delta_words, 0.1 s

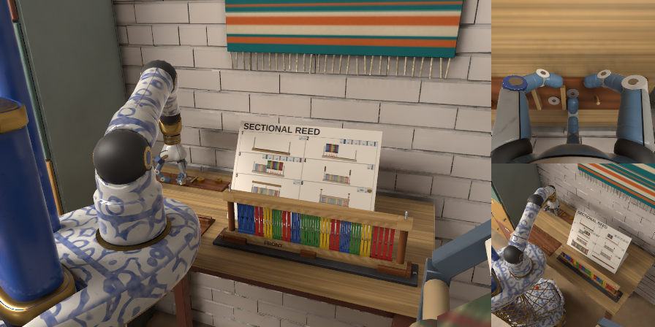R -271 656 1384, -1 100 -2, -61 1 79, 38, tips 0 -26 133, 23 13 132, -25 14 132. Base. Camera 664, -1 39 92, 100 3 0

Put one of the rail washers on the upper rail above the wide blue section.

R left 1 near 2 tipaway 0 close 3t500503500i496498500m499501500 B500500500
